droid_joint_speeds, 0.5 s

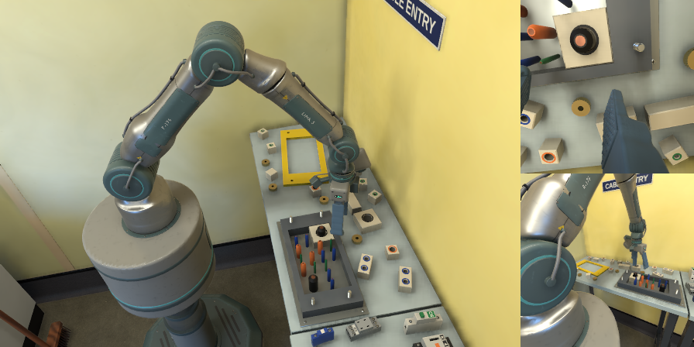R joints 27 38 104 -1 37 18, 522 -250 87, 1 -1 -100, 69 72 0, 73. Torso joints 234. Base. Camera 40 -889 973, 27 69 -67, 89 -45 -11

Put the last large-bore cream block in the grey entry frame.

[-0.01, 0.06, -0.12, 0.03, 0.07, -1.40, 0.19, 0.000, 0.000, 0.000, 0.000]
